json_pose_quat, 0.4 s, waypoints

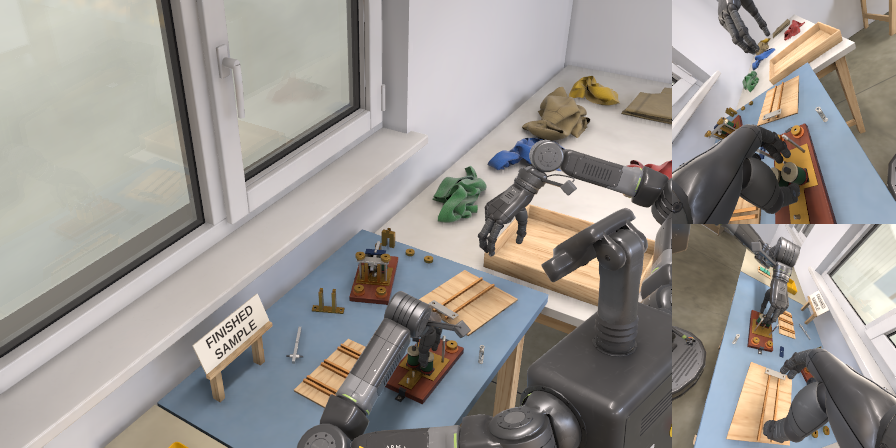R 448 -266 190, 0 0 -100, 26 96 0, 69, tips 15 5 125, 24 88 125, 6 89 125, -10 40 66, -22 39 59. L 408 34 73, 2 -3 -100, -45 89 -3, 37, tips 15 -20 124, 23 -73 125, 6 -73 126, -10 -41 66, -21 -39 59. Base. Camera -361 931 1167, 64 -54 -54, -67 -75 -4
{"right": {"position": [0.448, -0.266, 0.190], "rotation": [0.001, 0.133, 0.991, 0.000], "gripper": 0.069, "thumb": [0.015, 0.005, 0.125], "index": [0.024, 0.088, 0.125], "middle": [0.006, 0.089, 0.125], "ring": [-0.010, 0.040, 0.066], "little": [-0.022, 0.039, 0.059]}, "left": {"position": [0.408, 0.034, 0.073], "rotation": [0.004, -0.233, 0.972, -0.015], "gripper": 0.037, "thumb": [0.015, -0.020, 0.124], "index": [0.023, -0.073, 0.125], "middle": [0.006, -0.073, 0.126], "ring": [-0.010, -0.041, 0.066], "little": [-0.021, -0.039, 0.059]}, "base": [0.000, 0.000, 0.000]}

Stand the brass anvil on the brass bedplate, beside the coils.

{"right": {"index": [0.023, 0.089, 0.125], "middle": [0.006, 0.088, 0.125], "little": [-0.021, 0.039, 0.059]}, "left": {"position": [0.435, 0.170, 0.153], "rotation": [0.003, -0.170, 0.985, -0.004], "thumb": [0.016, -0.020, 0.124]}}
